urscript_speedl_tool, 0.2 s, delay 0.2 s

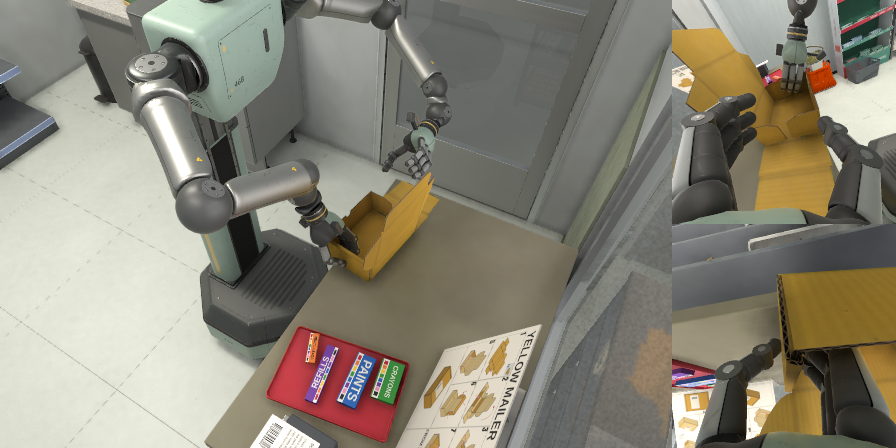R -5 1058 766, 43 87 -25, 58 -6 81, 6, tips 0 -10 144, 23 13 145, 0 13 146, -23 12 146. L 155 968 1010, -54 13 -83, -71 46 54, 72, tips 0 49 145, 23 -40 147, 0 -41 147, -23 -41 147. Base. Camera 1934, -2 77 64, 100 3 0

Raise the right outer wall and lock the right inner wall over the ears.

speedl(in_tool([0.000, 0.000, 0.000, 0.00, 0.00, 0.00]), a=5) # right
rq_move(254) # right
set_thumb([0.000, 0.000, 0.000]) # right
set_index([0.000, -0.008, -0.006]) # right
set_middle([0.000, 0.000, 0.000]) # right
set_ring([0.000, 0.000, 0.000]) # right
speedl(in_tool([0.033, -0.019, 0.124, 0.01, -0.08, 0.69]), a=5) # left
rq_move(164) # left
set_thumb([0.000, -0.023, 0.000]) # left
set_index([0.000, 0.007, 0.003]) # left
set_middle([0.000, 0.011, 0.000]) # left
set_ring([0.000, 0.026, 0.000]) # left
set_base([0.000, 0.000, 0.00])
